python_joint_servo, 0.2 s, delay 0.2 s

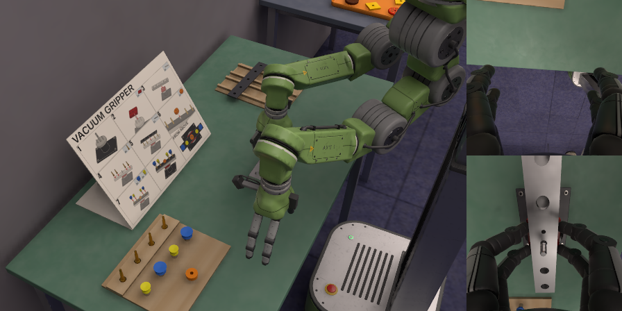R joints -52 8 53 34 141 116 16, 388 192 84, 0 0 -100, -100 4 0, 34, tips 18 -25 146, 18 25 146, -18 25 146, -18 -26 146. L joints 61 -28 84 60 67 -156 96, 263 525 201, 0 0 -100, 0 -100 0, 126, tips 18 74 147, 18 -74 147, -18 -74 147, -18 74 147. Torso joints 799. Base. Camera 47 1190 1130, 30 -64 -71, -91 -42 0
right.servo_j([-0.903, 0.132, 0.924, 0.599, 2.465, 2.023, 0.271])
right.gripper.move(0.034)
right.move_thumb(0.018, -0.025, 0.146)
right.move_index(0.018, 0.025, 0.146)
right.move_middle(-0.018, 0.025, 0.146)
right.move_ring(-0.018, -0.026, 0.146)
left.servo_j([1.063, -0.481, 1.460, 1.045, 1.168, -2.719, 1.673])
left.gripper.move(0.126)
left.move_thumb(0.018, 0.074, 0.147)
left.move_index(0.018, -0.074, 0.147)
left.move_middle(-0.018, -0.074, 0.147)
left.move_ring(-0.018, 0.074, 0.147)
torso.move(0.799)
base.move(0.000, 0.000, 0.000)

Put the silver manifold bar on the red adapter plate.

right.servo_j([-0.903, 0.133, 0.921, 0.599, 2.466, 2.021, 0.273])
right.gripper.move(0.047)
right.move_thumb(0.018, -0.033, 0.146)
right.move_index(0.018, 0.031, 0.146)
right.move_middle(-0.018, 0.031, 0.146)
right.move_ring(-0.018, -0.032, 0.146)
left.servo_j([1.063, -0.481, 1.461, 1.045, 1.168, -2.720, 1.673])
